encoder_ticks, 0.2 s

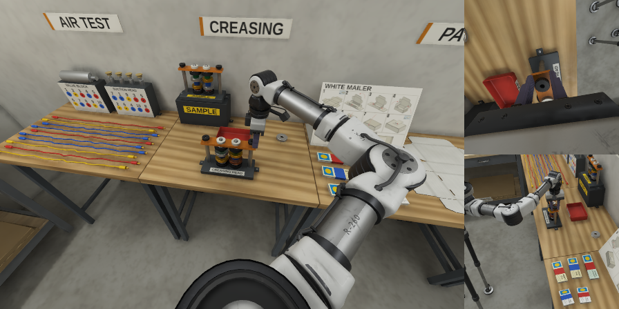R joints 48 97 -83 94 98 -96 -42, 774 -7 1017, 0 0 -100, -100 3 0, 31. Torso joints 667. Base. Head 8 45. Camera 251 10 1461, 70 10 -71, 14 -99 0
2599,3155,1100,3121,3162,956,1574,31,667,0,0,2048,2138,2560

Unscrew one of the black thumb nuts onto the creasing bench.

2573,3163,1094,3129,3168,964,1607,31,668,0,0,2048,2139,2559
